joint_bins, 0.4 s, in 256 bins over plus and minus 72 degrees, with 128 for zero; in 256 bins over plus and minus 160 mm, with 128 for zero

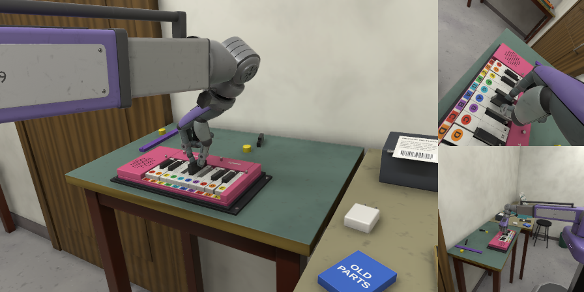R joints 20 83 126 33 -91 -100, 615 -102 916, -4 -5 -100, 19 98 -6, 0, tips 18 40 123, 20 61 122, 6 36 87, -9 32 78, -19 32 71. Torso joints 694. Base. Camera 31 -453 1214, 83 42 -37, 43 -90 -7

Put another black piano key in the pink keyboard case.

128 127 129 128 129 127 0 128 128 128 128 128 128 128 128 128 128 128 128 128 128 128 128 128 128 128
